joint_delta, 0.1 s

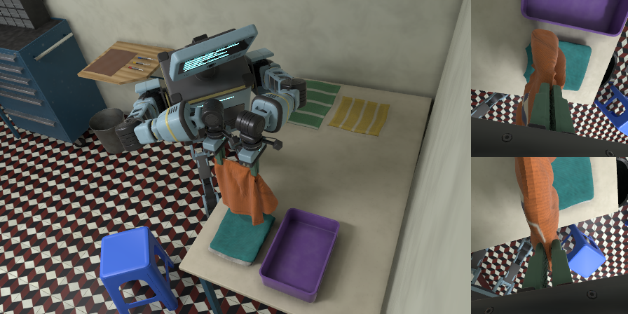R joints 135 19 -83 89 -74 105 -152, 485 -61 1131, 4 -4 -100, 70 -71 5, 7. L joints 132 7 -82 58 -81 103 99, 582 34 1129, 3 -4 -100, 71 -71 5, 3. Torso joints 414. Base. Camera 1474 -163 2118, -70 11 -70, 28 95 -13

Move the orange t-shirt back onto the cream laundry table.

R500501500500500500499501 L500498500497499500499499 B470529499
